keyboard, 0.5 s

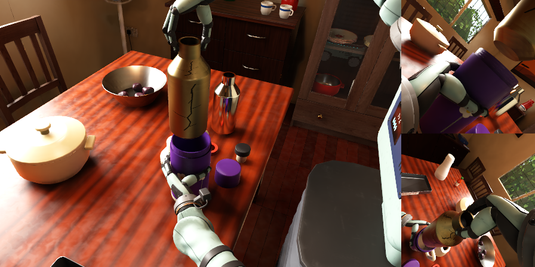R -14 224 552, 0 100 0, -100 0 -6, 37, tips 13 13 105, 17 62 106, 3 62 105. L -6 546 557, 42 -3 91, 91 0 -42, 81, tips 14 13 102, 19 -97 98, 4 -98 100. Base. Camera 674, 2 63 78, 100 -4 0

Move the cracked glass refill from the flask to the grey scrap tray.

R> a55 r1 s89 q7 x15
